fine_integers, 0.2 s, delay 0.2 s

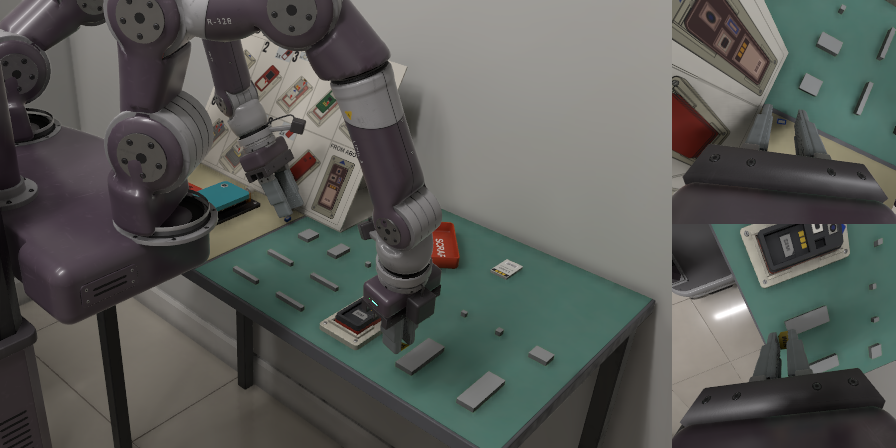R 263 -423 68, 21 12 -97, 97 -16 19, 14. L 467 -2 33, 14 -49 -86, -96 -28 0, 33. Base. Camera -434 -908 715, 66 57 -49, 68 -74 4
26340,-42305,6794,23304,20031,3655,1427,46701,-191,3341,22024,-16588,5995,3317,0,0,0

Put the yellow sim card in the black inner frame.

27533,-40116,7221,16368,26642,1540,1291,46698,-182,3341,22015,-16584,5999,3317,-7,1,-3
